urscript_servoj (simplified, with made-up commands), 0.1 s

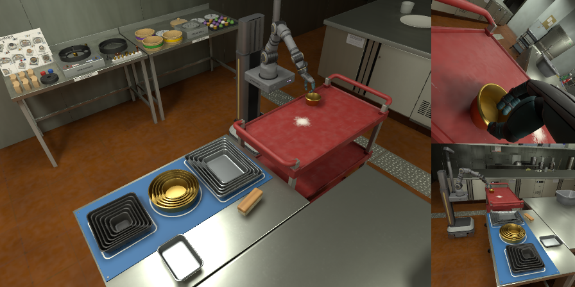R joints 13 14 -8 97 27 34 -38, 549 -122 939, 5 0 -100, 100 0 5, 24, tips 13 21 104, 17 57 105, 3 58 105. Torso joints 433. Base. Camera 1601 -1554 1990, -63 42 -66, 58 81 -5
servoj([0.2305, 0.2461, -0.1331, 1.6876, 0.4633, 0.5974, -0.6566])
rq_move(180)
set_thumb([0.013, 0.021, 0.104])
set_index([0.017, 0.057, 0.105])
set_middle([0.003, 0.058, 0.105])
set_torso([0.433])
set_base([0.000, 0.000, 0.0000])

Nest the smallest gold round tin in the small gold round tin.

servoj([0.2499, 0.2751, -0.1109, 1.7315, 0.5187, 0.5257, -0.7102])
rq_move(182)
set_middle([0.003, 0.057, 0.105])
set_base([0.000, 0.000, -0.0001])
